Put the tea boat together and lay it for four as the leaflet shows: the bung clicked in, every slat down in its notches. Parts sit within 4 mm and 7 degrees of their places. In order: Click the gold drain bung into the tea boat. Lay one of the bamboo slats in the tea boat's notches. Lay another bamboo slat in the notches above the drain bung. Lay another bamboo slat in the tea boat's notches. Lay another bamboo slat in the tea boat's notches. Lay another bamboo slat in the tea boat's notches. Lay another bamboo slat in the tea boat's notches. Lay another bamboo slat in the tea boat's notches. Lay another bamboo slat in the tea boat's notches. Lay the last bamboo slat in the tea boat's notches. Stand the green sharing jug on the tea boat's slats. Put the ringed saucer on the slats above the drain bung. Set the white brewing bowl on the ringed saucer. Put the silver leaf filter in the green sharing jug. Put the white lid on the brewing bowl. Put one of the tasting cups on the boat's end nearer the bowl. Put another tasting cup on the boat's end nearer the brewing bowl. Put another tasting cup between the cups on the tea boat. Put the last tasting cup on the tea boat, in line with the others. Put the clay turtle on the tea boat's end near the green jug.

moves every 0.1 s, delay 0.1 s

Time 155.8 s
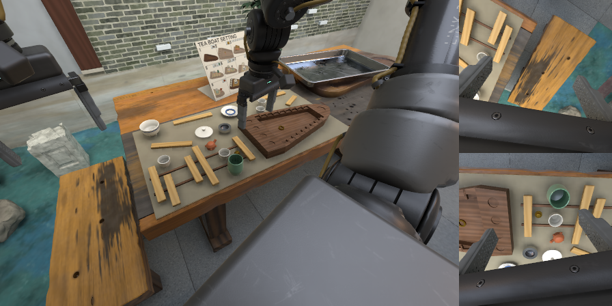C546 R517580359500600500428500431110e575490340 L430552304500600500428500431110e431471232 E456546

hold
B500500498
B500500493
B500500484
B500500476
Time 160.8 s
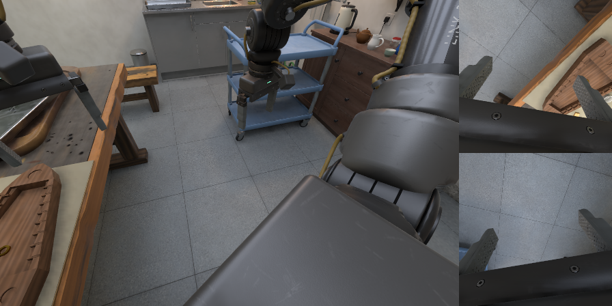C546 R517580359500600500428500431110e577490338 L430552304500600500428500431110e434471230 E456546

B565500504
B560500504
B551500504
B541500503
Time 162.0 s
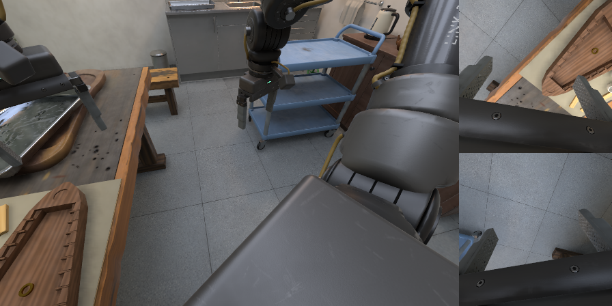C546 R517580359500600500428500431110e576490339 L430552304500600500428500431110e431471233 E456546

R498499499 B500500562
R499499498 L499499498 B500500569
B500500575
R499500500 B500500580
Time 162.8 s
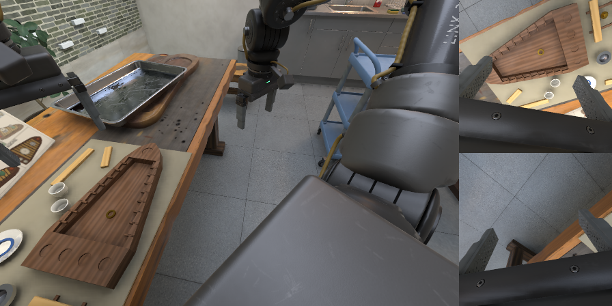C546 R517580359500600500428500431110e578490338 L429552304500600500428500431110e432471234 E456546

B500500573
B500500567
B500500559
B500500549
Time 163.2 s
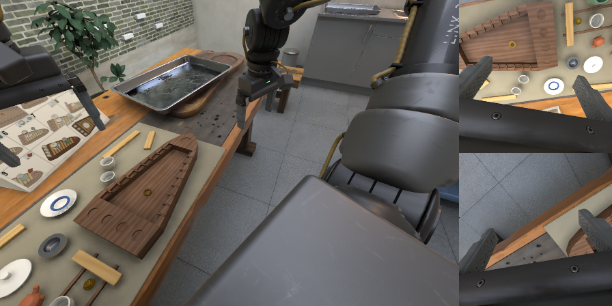C546 R517580359500600500428500431110e574490340 L429552304500600500428500431110e431471232 E456546

B500500539
R502500500 L501500500 B500500527
L502500501 B500500516
R502500500
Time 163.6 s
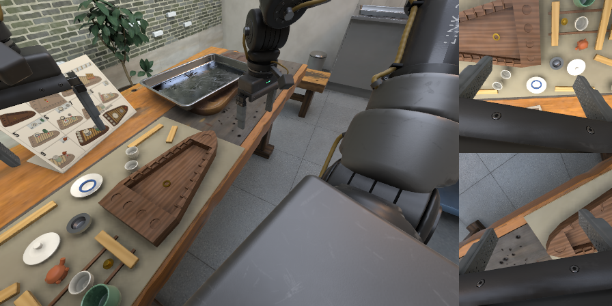C546 R517579359500600500428500431110e575490340 L429552304500600500428500431110e431471232 E456546

hold
hold
hold
hold
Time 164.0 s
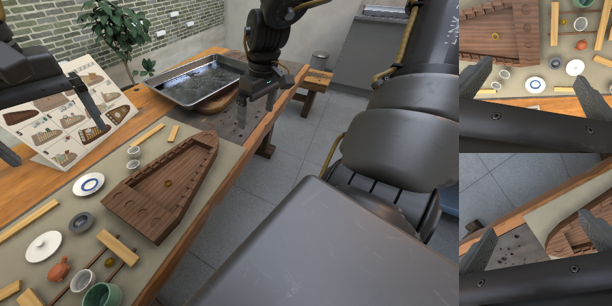C546 R517580359500600500428500431110e574490340 L430552304500600500428500431110e431471232 E456546

E501500
E517500
E544500
E574500
E590500
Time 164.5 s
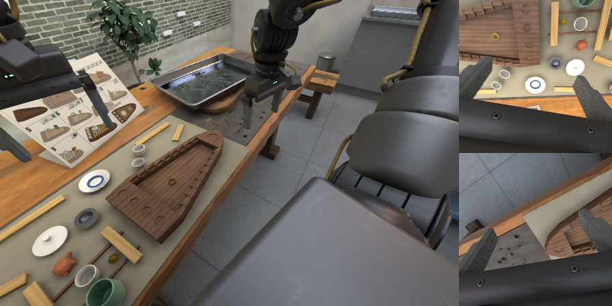C546 R521580359500600500426500433110e578490338 L432552306500600500426500433110e431471234 E458546

E584500
E558500
hold
hold
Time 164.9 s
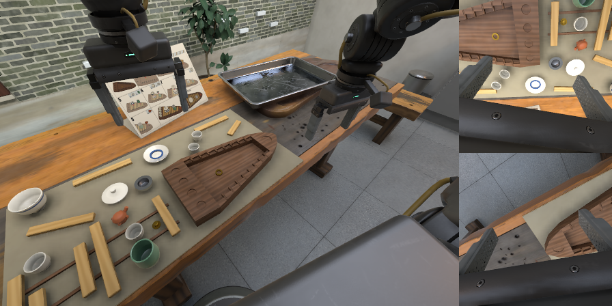C546 R566580342500600500407500464110e612490302 L464552324500600500407500464110e438471258 E479546

hold
hold
hold
hold
L488506494500495500500
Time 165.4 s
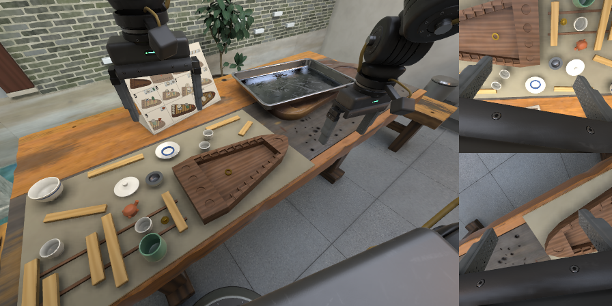C546 R571580339500600500405500468110e615490297 L468552326500600500405500468110e439471260 E481546

L475512488500490500500
L461519481500485499500e461497494
L454522478500483499500e448502497
L450525475500481500500e438509500
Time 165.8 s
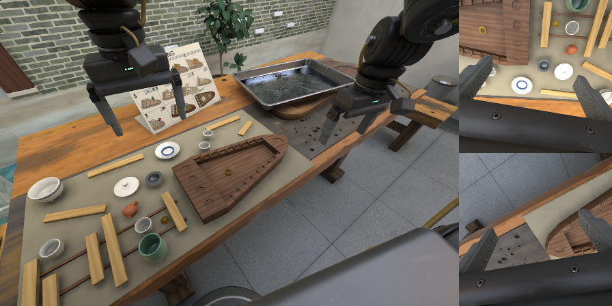C546 R571580339500600500405500468110e615490297 L458558321501600500411500454110e431470259 E481546

L449526475500480501500e433516502
L449526475500480501500e437518499
L450525476500481500500e441519495
L450525476499481500500e445520491
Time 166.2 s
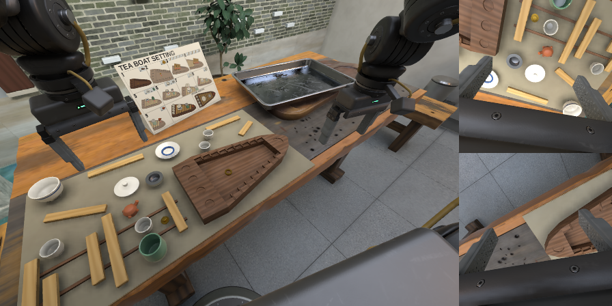C546 R571580339500600500405500468110e615490297 L438568311500600500426500433110e406475258 E481546

L450525475499481500500e445525489
L450525476500480501500e448527486
L450525476500480501500e448530484
L450525476500481500500e451531481
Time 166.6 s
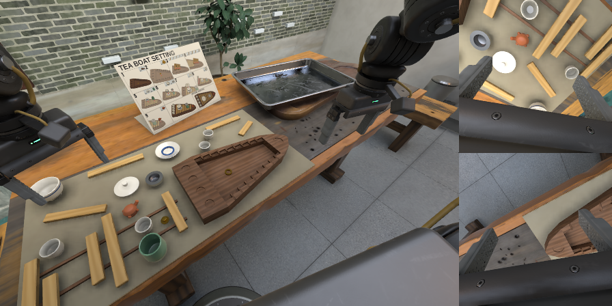C546 R571579339500600500405500468110e615490297 L418578302500600501446501416110e384484254 E481546

L450525475499481500500e452534478
L451525475499481501500e456535475
L451525476499480501500e461533472
L451525476500481501500e467529468
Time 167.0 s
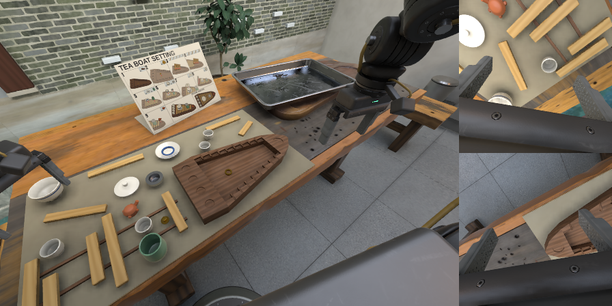C546 R571579339500600500405500468110e615490297 L399588292501600500470500405110e365498245 E481546

L451525476500481500500e471528466
L451525476500481500500
L451524477500481501500
L458521480500484501500
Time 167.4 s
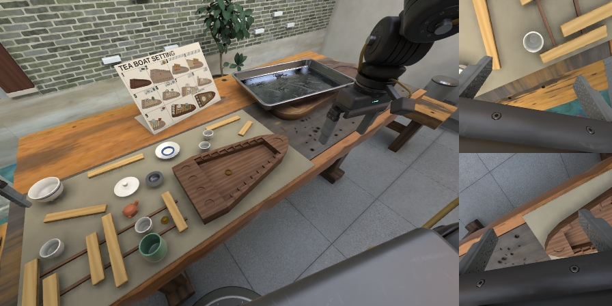C546 R571580339500600500405500468110e615490297 L379598283501600500496500400110e353510232 E481546

L468516484500487501500
L482509491
L493503497500497501500
hold
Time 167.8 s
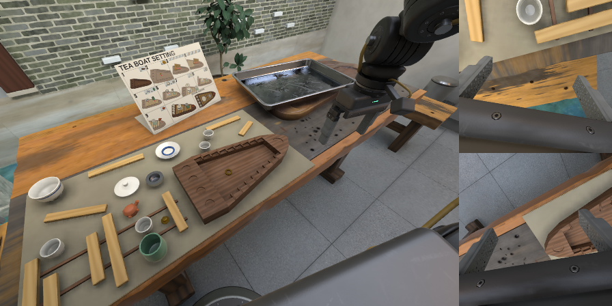C546 R571579339500600500405500468110e615490298 L369603277500600500511500401110e347519222 E482546

hold
hold
hold
R501500500
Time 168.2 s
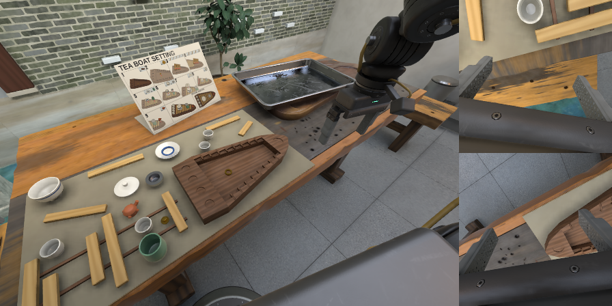C546 R571580339500600500405500468110e615490297 L368603277500600500511500401110e347519222 E481546

R504500500500501501500
R506499499501503501500
R509498498501504502500e509502490
R511498498501505502500e510502488
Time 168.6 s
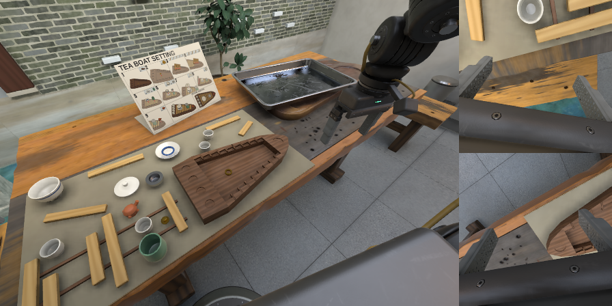C546 R572579339499600501405499470110e616491296 L368603277500600500511500401110e347519222 E482546

R512499497501505503500e513504487
R513500497502506503500e516507485
R515501496502507504500e518508483
R516502495501508505500e520511481
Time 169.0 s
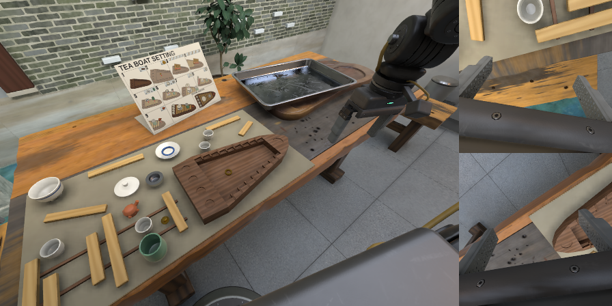C546 R577579338495600503403496477110e621493291 L368603277500600500511500401110e347519222 E481546

R516502494501508506500e521513480
R515505494501508506500e522517480
R514506493501508507500e523519480
R512509492501508508500e522522481
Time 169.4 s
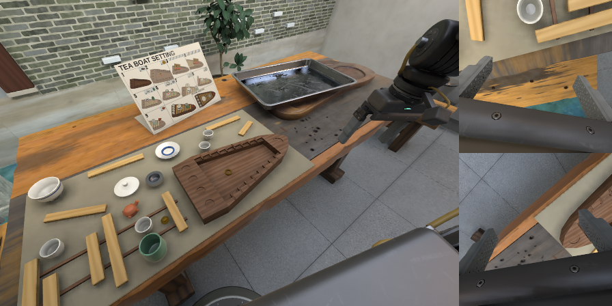C546 R583580335487599505401488488110e630498284 L368603277500600500511500401110e347519222 E481546

R510511492500508509500e523526482
R507513492500507509500e522530484
R503514493499506510500e521532486
R498516493499505511500e520534488
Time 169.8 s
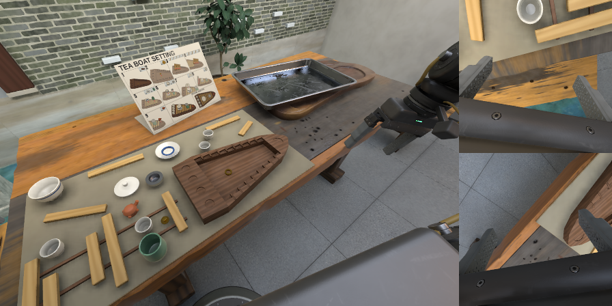C546 R587584333477597507403477497110e639508276 L368603277500600500511500401110e347519222 E481546

R493518494499504511500e518537492
R488518494499503511500e516539496
R484518496498502511500e514541501
R479517497498500512500e510539505
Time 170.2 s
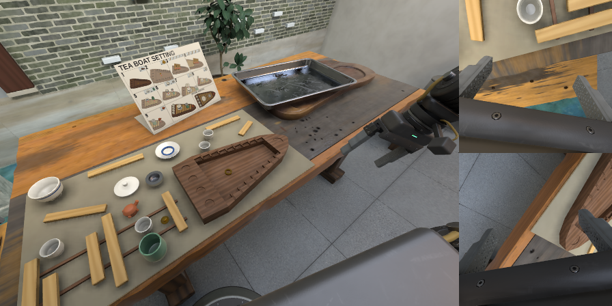C546 R584592330461592508408461504110e646522273 L368603277500600500511500401110e347519222 E481546

R475517498498498511500e507538510
R471515498498497510500e505538514
R468512498498496509500e501536519
R466509499498494508500e498532524
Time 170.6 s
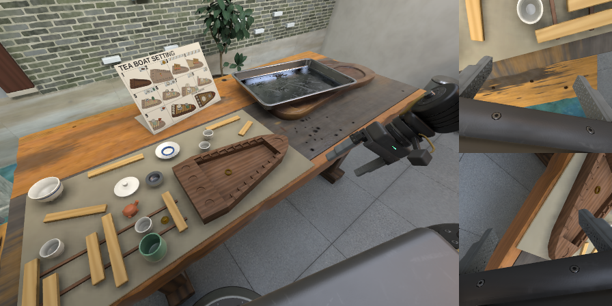C546 R574598329448585504415448503110e649538276 L368603277500600500511500401110e347519222 E481546

R465508499498493507500e494528528
R464506498499491506500e492522529
R464505498500490504500
R466504497500489502500e486513533
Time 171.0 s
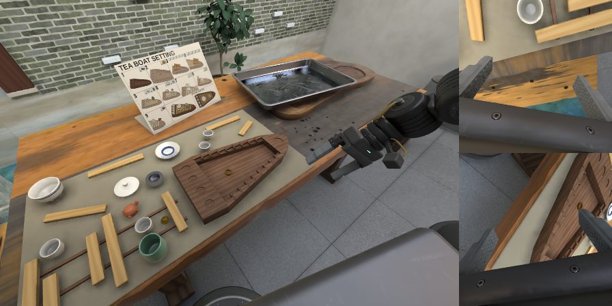C546 R560601328440580497420440495110e647549287 L368603277500600500511500401110e347519222 E481546

R468503496500488500500e483506536 Le500500500
R471502496501487498500e481498536
R474501496502486496500e478493537
R478501497503486493500e477486538
